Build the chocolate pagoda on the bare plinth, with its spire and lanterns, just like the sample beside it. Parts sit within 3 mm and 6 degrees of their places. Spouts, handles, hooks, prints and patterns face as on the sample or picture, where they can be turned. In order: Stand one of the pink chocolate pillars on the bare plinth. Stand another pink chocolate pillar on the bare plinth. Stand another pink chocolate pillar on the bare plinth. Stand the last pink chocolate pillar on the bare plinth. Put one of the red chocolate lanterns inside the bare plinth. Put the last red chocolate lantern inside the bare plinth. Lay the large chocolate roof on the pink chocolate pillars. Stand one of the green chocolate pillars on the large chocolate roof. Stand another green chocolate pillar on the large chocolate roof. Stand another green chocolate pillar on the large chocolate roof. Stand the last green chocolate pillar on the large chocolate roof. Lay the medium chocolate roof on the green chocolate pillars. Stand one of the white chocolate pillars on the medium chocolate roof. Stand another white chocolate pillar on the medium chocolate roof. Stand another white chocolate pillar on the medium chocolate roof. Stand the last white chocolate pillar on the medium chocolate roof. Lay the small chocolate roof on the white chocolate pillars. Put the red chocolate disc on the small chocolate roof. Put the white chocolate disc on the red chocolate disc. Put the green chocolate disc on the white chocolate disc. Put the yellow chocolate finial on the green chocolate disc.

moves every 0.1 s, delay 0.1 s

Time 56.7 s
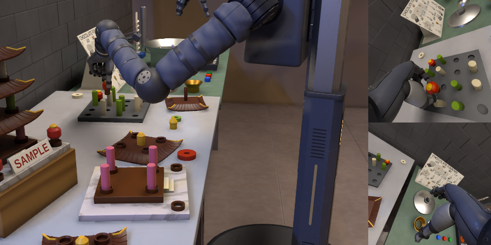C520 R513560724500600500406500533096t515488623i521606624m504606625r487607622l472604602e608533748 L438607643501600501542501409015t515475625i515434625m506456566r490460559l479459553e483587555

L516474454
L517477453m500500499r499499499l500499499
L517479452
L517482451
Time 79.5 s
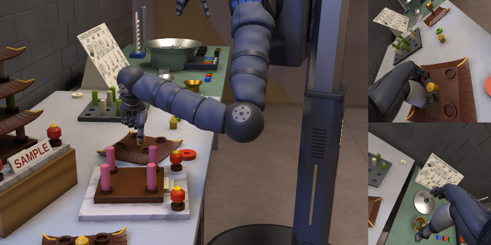C520 R513560724500600500406500533096t515488623i521606624m504606625r487607622l472604602e608533748 L472628569502600500509500400012t515472624i515433625m506457575r490460567l478461559e537595506

Lt500499500i500504500
Lt501497499i501504499m500500499r500500499
Lt501489497i502511497m500500497r500500497l501500498
Lt502482494i503517494
Lt502481494i503517494m500500497r500500497l501499497
L500499500i502517494m500500497r500500497
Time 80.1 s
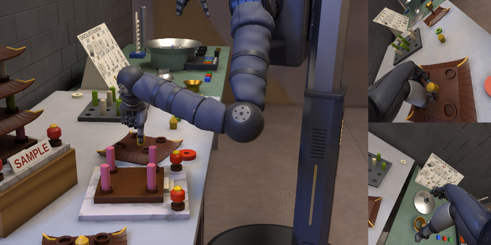C520 R513560724500600500406500533096t515488623i521606624m504606625r487607622l472604602e608533748 L472628569502600500509500400008t515470624i516436625m507456572r490460564l479461558e537595506

L500495500m500500497r500500497l501500498
L500489500i502517494m500500497r500500497l500500498
L500483500m500500497r500500497l500500498
L500479499500498500500
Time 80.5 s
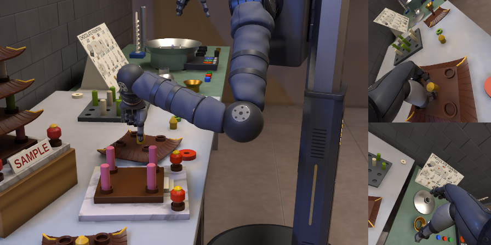C520 R513560724500600500406500533096t515488623i521606624m504606625r487607622l472604602e608533748 L472626569502600500509500400007t515469624i515437625m507456569r490460561l479460555e536594506

L499473495500496500500m500500497r500499497l500499498
L499467490500494500500
L498462481500491500500m500500497l500499498e501493493
L498461471500489500500
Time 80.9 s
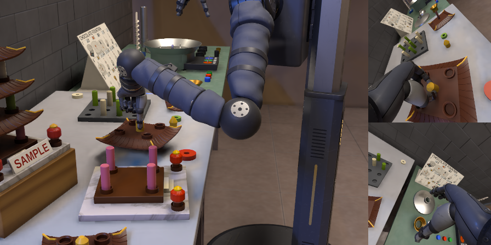C520 R513560724500600500406500533096t515488623i521606624m504606625r487607622l472604602e608533748 L472615567502600500514500401007t515469624i515437625m507456565r490459558l479459553e535591503

L498464462500487500500m500499498r500499499l500499499
L497470455500485500500
L497477450500486500500
L498483448500487499500t501482494r499499499
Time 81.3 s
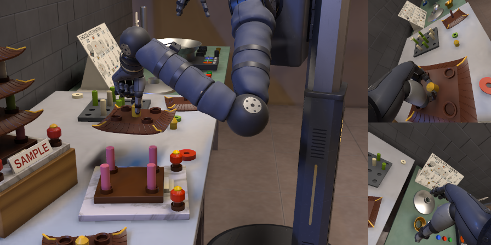C520 R513560724500600500406500533096t515488623i521606624m504606625r487607622l472604602e608533748 L471600552501600501533501406008t515469624i515437625m507456563r490458557l478458551e539588500

L498489447499489499500
L499494446499491500500e514492493
L499499447499493500500e516488490
L500503451499495500500e512490492
